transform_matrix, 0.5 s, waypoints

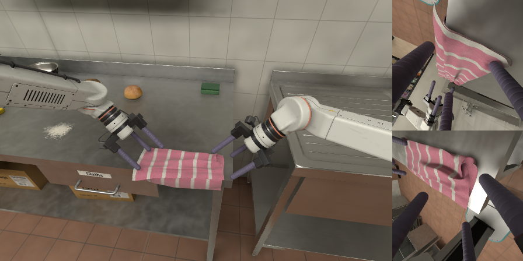R 568 -27 933, -6 64 -76, 84 -38 -39, 93. L 573 232 920, -13 -64 -75, 80 38 -47, 99. Camera 139 12 1418, 75 11 -65, 14 -99 0
right matrix: 0.538 0.841 -0.060 0.568 0.664 -0.380 0.644 -0.027 0.519 -0.386 -0.763 0.933; gripper: 0.093
left matrix: -0.588 0.798 -0.131 0.573 0.663 0.383 -0.643 0.232 -0.463 -0.465 -0.754 0.920; gripper: 0.099

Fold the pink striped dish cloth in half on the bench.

right matrix: 0.567 0.817 -0.103 0.588 0.664 -0.379 0.645 0.002 0.488 -0.434 -0.757 0.936
left matrix: -0.594 0.792 -0.139 0.572 0.662 0.383 -0.644 0.232 -0.457 -0.475 -0.752 0.916; gripper: 0.100
